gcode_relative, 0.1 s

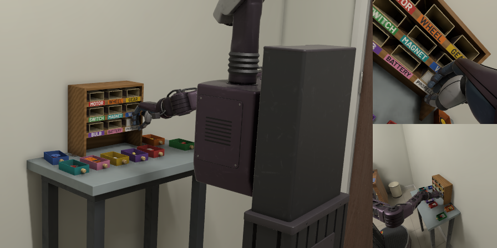R 611 -275 937, 54 -4 -84, 84 -6 55, 10, tips 13 27 105, 20 50 105, 5 50 104, -8 34 55, -18 33 50. Base. Camera -572 975 1297, 61 -77 -20, -78 -63 5

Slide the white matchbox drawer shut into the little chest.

G91 G1 X-3.3 Y0.7 Z-0.1 A0.0 B0.0 C0.0 S12.6
